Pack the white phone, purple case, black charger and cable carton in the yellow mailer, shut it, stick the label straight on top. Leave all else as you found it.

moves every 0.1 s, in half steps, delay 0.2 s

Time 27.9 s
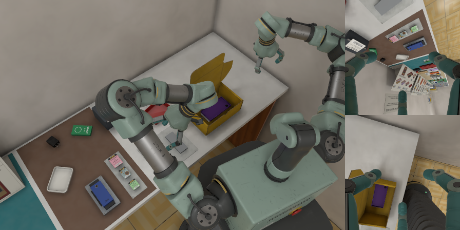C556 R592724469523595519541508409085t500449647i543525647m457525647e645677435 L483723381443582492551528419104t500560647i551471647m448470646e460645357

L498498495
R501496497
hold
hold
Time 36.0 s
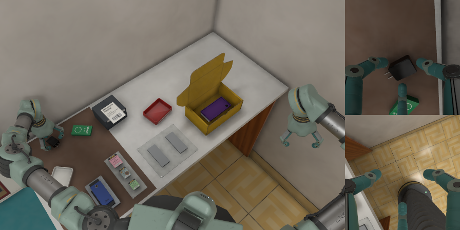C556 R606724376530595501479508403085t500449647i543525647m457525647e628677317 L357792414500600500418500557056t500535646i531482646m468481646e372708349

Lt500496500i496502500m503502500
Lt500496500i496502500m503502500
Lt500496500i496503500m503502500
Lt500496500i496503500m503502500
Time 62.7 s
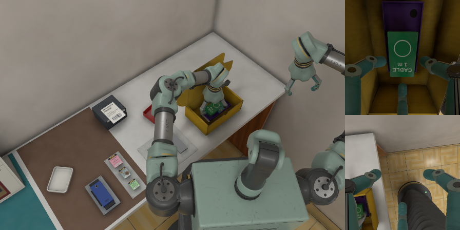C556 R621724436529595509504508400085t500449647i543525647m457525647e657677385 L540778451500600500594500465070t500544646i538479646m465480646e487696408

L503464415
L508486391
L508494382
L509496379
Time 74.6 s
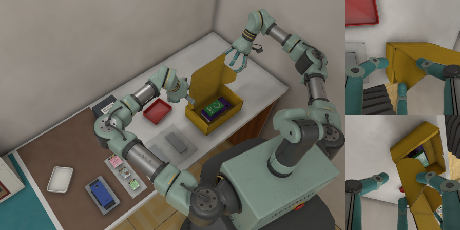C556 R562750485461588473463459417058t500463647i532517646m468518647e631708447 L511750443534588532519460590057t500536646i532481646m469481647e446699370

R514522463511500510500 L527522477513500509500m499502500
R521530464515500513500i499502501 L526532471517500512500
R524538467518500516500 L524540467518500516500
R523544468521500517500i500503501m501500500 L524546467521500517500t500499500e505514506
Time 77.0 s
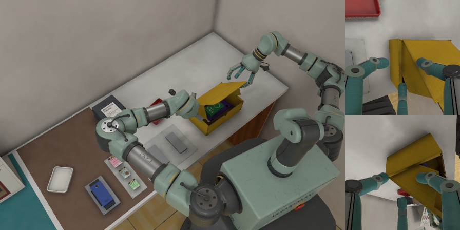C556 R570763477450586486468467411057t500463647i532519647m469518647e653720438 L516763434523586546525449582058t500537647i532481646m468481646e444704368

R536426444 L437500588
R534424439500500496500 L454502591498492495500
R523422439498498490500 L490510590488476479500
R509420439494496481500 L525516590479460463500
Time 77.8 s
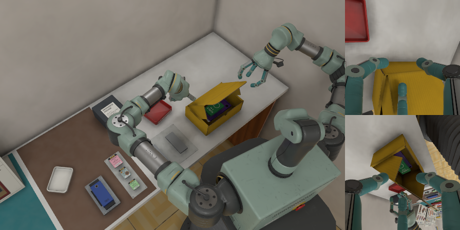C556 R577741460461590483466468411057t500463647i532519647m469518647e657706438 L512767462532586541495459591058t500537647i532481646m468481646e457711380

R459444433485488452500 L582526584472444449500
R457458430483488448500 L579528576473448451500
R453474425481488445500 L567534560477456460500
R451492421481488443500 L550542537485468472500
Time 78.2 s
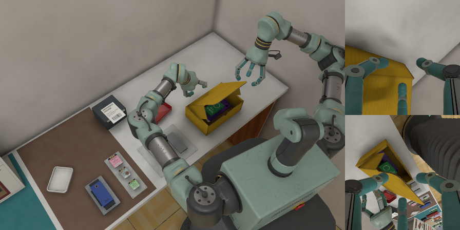C556 R571730449488595472463470412057t500463647i532519647m469518647e640694445 L527772477544581539454483587058t500537647i532481646m468481646e476721390

R447510417480488441500 L532550512493480484500
R449522427482488447500e365470507 L518548496
R459528459488492464500e404488502 L507530492
R477534488496496486500e452506502
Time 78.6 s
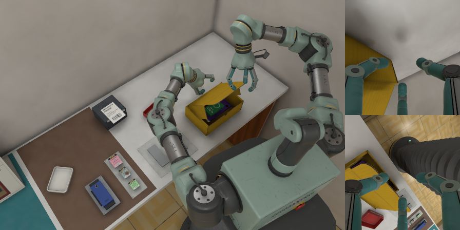C556 R564729436522590462460473413057t500463647i532519647m469518647e617686448 L536780484550577540438500578058t500537647i532481646m468481646e485727393

R499540494505500502500 L502500495
R513548485511500510500
R517550479514500511500
R513550481515500513500m498499500
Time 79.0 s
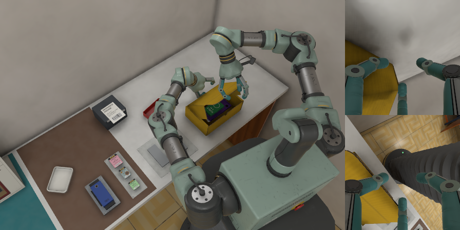C556 R561736432532586461459475412057t500463647i532519647m469519647e613689448 L536783484550576540437500578058t500537647i532481646m468481646e486729392

R508550488520500515500
R505552491523500516500m496497500
R502556495524500520500m495497501
R498562496524500520500 Li501496500
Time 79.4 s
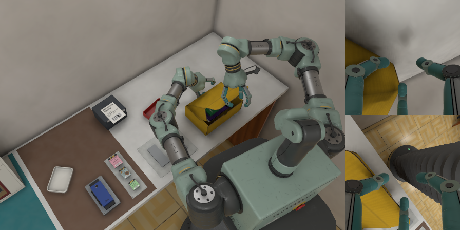C556 R564744429525592470461481410055t500465646i532519647m472521646e619697449 L536782484550577541437500578057t500537647i531484646m468481646e486728392

R496568500527500521500t500497501m493497501 Li502494500
R490572507527500521500t500496501m492496501
R483568516524500520500m491496501 Li503492500
R477560526521500517500m491496501 Li501492500
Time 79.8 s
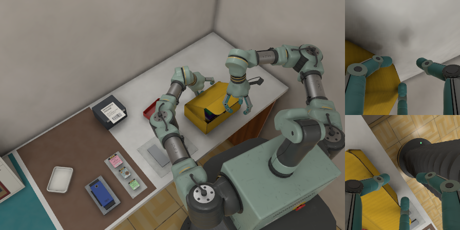C556 R564755429514598484463490408055t500465646i532519647m473521646e625706448 L536782484550577540438500579056t500537647i532486646m468481646e486728393

R470552536517500514500m490495501 L502498495500498500500i501492500
R465546540520500515500t500501500 Li501492500
R463540543533500524500m493496500
R473524532537500527500
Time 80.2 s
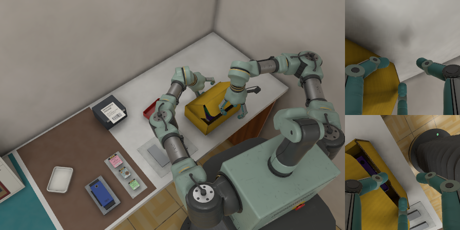C556 R560766434504600495464497407059t500462647i532519647m467518647e626712448 L536783484550577540438500578058t500537647i531481646m468481646e486728393

R502496495m497498500 L503496492
R528468461508502507500 Li502497500
R542444442m500499500 Li501498501
R542430442m500499499 Li501499501
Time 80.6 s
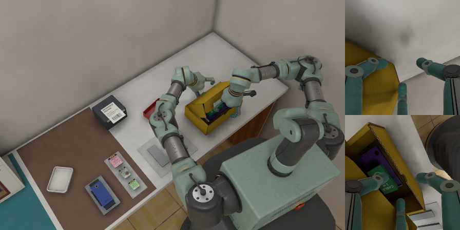C556 R557769438491599512464508407060t500463647i532519647m463516647e631714447 L536783484550577540438500578059t500537647i532479646m468481646e486728393

R535418451m501499499 Li500500501
R526412462m501500499 Li499501500
R516398477m503502500 Li499502500
R508402488m503503501 Li498502499
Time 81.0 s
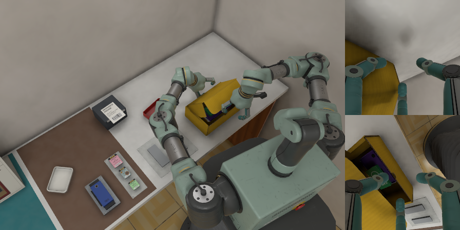C556 R563757429490599512463508407059t500463647i532519647m464515646e634707447 L536783484550577540438500578060t500537647i534478647m468481646e486729392

R501430493
Rm502501500 Li499502499
hold
Li500501500
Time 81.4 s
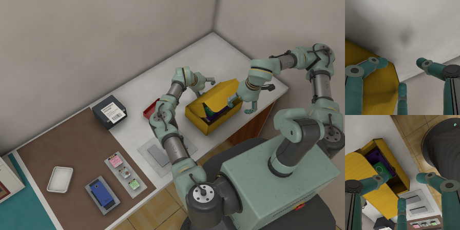C556 R565743428491599512463507407058t500463647i532519647m467518647e633699447 L536783484550577540437500578058t500537647i532481647m468481646e486729392

R499498498
hold
hold
R499498498
R497500499
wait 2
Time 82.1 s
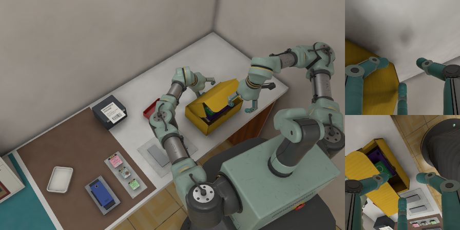C556 R565743428491599511463507407057t500463647i532519647m468518647e633699447 L536783484550577540437500578058t500537647i532482646m468481646e486729392

hold
R478492523t500498500i502501500m498501500
R457486550500498500500t500490500i509505500m491506500
R440482571t500485500i514508500m486508500
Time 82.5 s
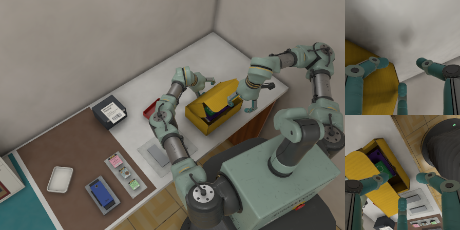C556 R565743428491599511463507407058t500463647i532519647m468518647e633699447 L536783484550577540437500578058t500537647i532482646m468481646e486729392

R435482576500496500500
R435482576
R438484572
R451504557
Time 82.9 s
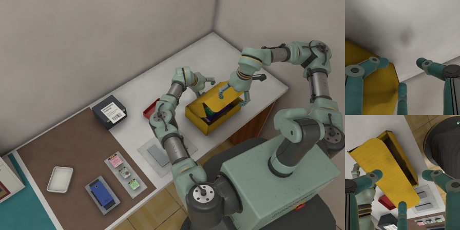C556 R555741440491599510465507407086t500449647i544526647m456525647e626696448 L536783484550577540437500578058t500537647i532482646m468481646e486729392

R465526540
R481544522
R487550510502500499500
R492554506498500496500
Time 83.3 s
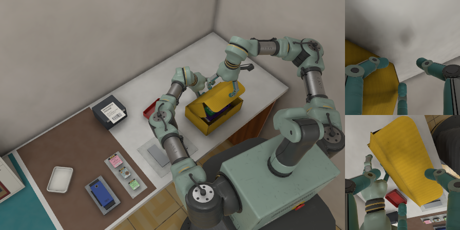C556 R547743450491599510465507407089t500448647i545526647m454526647e621697449 L536783484550577540437500578058t500537647i532482646m468481646e486729392

R493560503496500495500
R494574505493500494500
R493584503493500494500
R496576502499500498500i498499500
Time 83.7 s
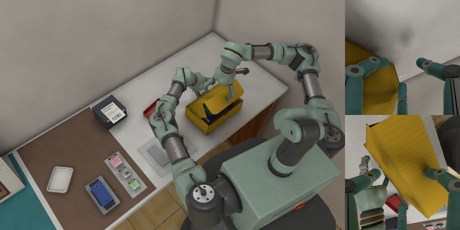C556 R546753452493599509465506406090t500448647i547527647m454526647e619703449 L536783484550577540437500578058t500537647i532482646m468481646e486728392

R500558496506500504500
R505540491515500513500i495498500
R509528485521500517500i494497500
R517522479522500519500i493496500m501501500
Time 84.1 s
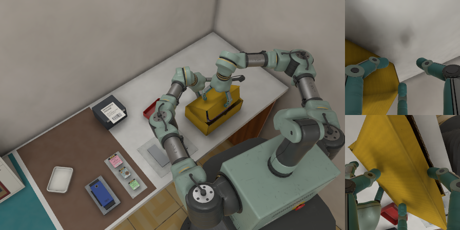C556 R545765452494600508465505406092t500448647i549528646m454526647e619711449 L536783484550577540437500578058t500537647i532482646m468481646e486728392

R519520474520500515500i496498500m503500500 L498492495503500501500
R516518477506500504500t500505500i493496501m508498500 L488470483514504507500
R511514482491500491500t500509499i489494500m513495499 L479444472528508514500
R507514486478500481500t500514498i484490499m518493498 L467426460540512519500
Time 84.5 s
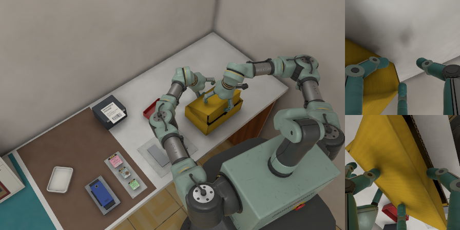C556 R547769450484597520464513407093t500446647i548528646m451525646e626716447 L536782484550577541437499578058t500537647i532482646m468481646e484728392

R502514490471500476500t500510499i487492499m515495499 L452426452545514521500
R500518496468500473500t500508500 L433438445548514522500
R500520500468500473500t500502500i493496499m506500500 L412458441548514522500
R498518501471500476500t500499501i495497500m503502501 L394478436548514522500
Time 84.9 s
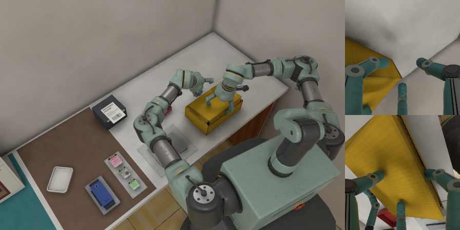C556 R549772448493599509465506406076t500457646i544525647m460519645e622715448 L530771478544571555444474579058t500537647i532482646m468481646e465725383

Rt500497500i497499500m500503501 L385492431545514521500
R500494496t500492500i503502500m495505501 L383496430545514521500
R502464495497500497500t500492500m493505501 L383494430545516521500e418518382
R502444495t500497501i501501500m496503501 L383496430545514521500e426510382
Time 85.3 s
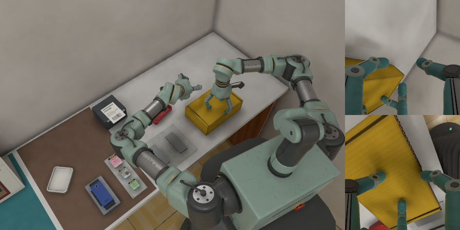C556 R549774448505600494465496406071t500457646i539523647m464520646e616714449 L511767468540559570456446572058t500537647i532482646m468481646e447728365

R501450497t500496500i504502500m495503500 L383496430545514521500e434496385
Rt500497500i504502500 L383498430545514521500e444486391
L382496435545514521500e449450411
L382496435547514521500
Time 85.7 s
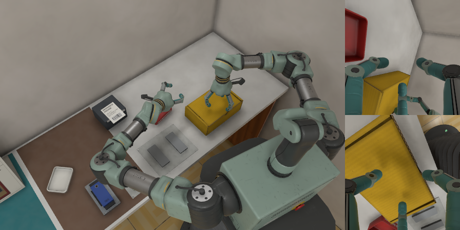C556 R549767448506600493465496406084t500449647i543525646m457525647e616709449 L490766456540544580471423557058t500537647i532482646m468481646e435729344

L381494436547512521500
L380494434547512521500
L383494432545514521500
L389498434543514522500
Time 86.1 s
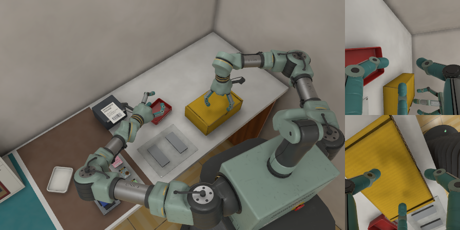C556 R549767448506600493465496406088t500448646i545526646m455526646e616709449 L469765445542526587485407535058t500537647i532482646m468481646e428717331

L402506439535508519500
L421516448523496512500
L446518463503476501500
L470518477486460493500
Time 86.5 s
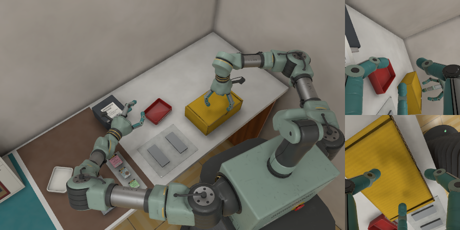C556 R548767448506600493465496406088t500448646i545526646m455526646e616709449 L449766434545511589499401512058t500537647i532482646m468481646e426718324

L486518484478460490500
L496518486478466490500
L498516490481470491500
L499514492483474492500
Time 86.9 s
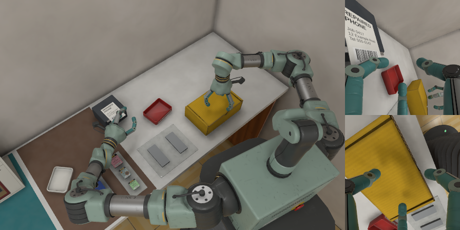C556 R549767448506600493465496406088t500448646i545526646m455526646e616709449 L443770431527516595493402518058t500537647i532482646m468481646e426721314

L501512493484478494500
L502510495487482495500
L505506496489482496500
L502508495489482496500
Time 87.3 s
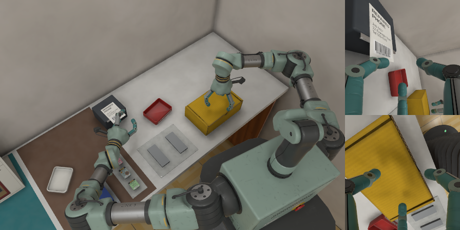C556 R549767448506600493465496406088t500448646i545526646m455526646e616709449 L441773429513524596484405526057t500537647i531482646m468481646e427726310

L500508496489482496500
L498510495487482495500
L496514495483474492500
L494520492478464490500
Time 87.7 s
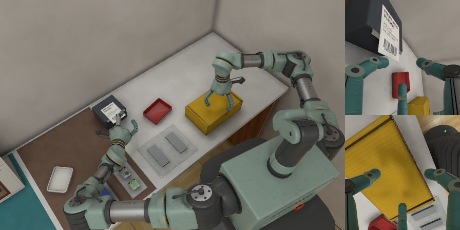C556 R549767448506600493465496406088t500448646i545526646m455526646e616709449 L441775429503530595479407530058t500537647i532482646m468481646e426721313

L496522491478464490500
L499516492484476494500
hold
hold
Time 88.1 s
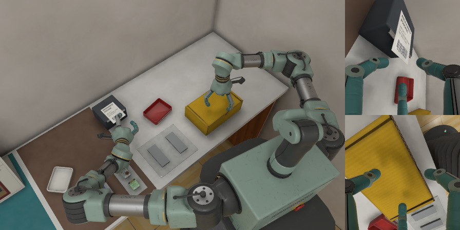C556 R549767448506600493465496406088t500448646i545526646m455526646e616709449 L439779427488541590468412536058t500537647i532482646m468481646e425716319

hold
hold
hold
R504498500
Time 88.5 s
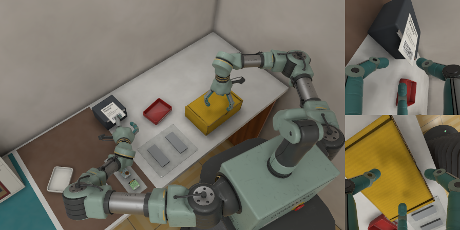C556 R549767448506600493465496406088t500448646i545526646m455526646e616709449 L439779427486543589466413536058t500537647i532482646m468481646e425716319

L505496502
R506496499
R504496500
hold
hold
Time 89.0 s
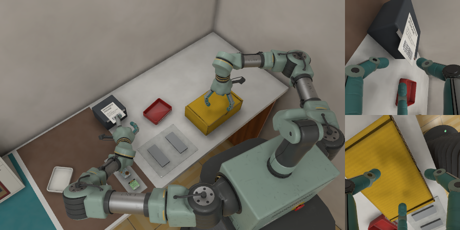C556 R549767448506600493465496406088t500448646i545526646m455526646e616709449 L439779428486543589466413536058t500537647i532482646m468481646e425716320

hold
R505496520501470502500t500505500i495497500m505497500 L497500499t500495500i496502500m504502500
R506494541502442505500t500512500i489494500m511494500 L493502499500502500500t500488500i490505500m510506500
R507490558503420507500t500512500 L490502502t500492500i493504500m507504500
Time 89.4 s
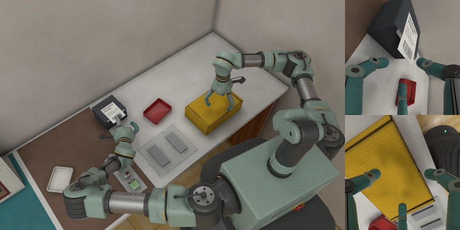C556 R549767449506600493469496405086t500449646i544526646m456526646e616709449 L439779428486543589466413536056t500536647i531482646m469482646e425716320

R506488561503416507500t500512500i490494500m510494500 L488500508t500493498i491505497m509506497
R507488563503414507500t500512500i490494500m510494500 L489496514t500497500i498501500m502501500
R507488563503414507500t500512500i490494500m510494500 L486496517t500494498i493504497m507504497
R508490562503414507500t500512500i490494500m510494500 L481496522t500486494i483510492m517510492
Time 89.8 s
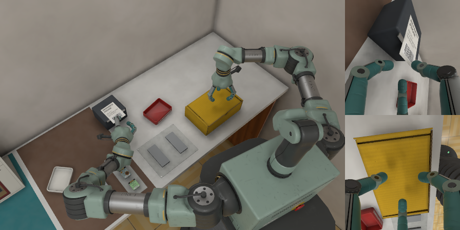C556 R550766459504600497517497402056t500465647i532518646m468518647e617703449 L437780429487543589466413537034t500525646i522487645m478488645e426716320

R509490558503420507500t500512500i490494500m510494500 L479496523t500499500i498501500m502501500
R506492541502444505500t500507500i490494500m510494500 L481496522t500495499i493504498m507504498
R505494520502470504500t500505500i496498500m505497500 L486496517t500508504i510494505m490494505
Rt500503500i496498500m504498500
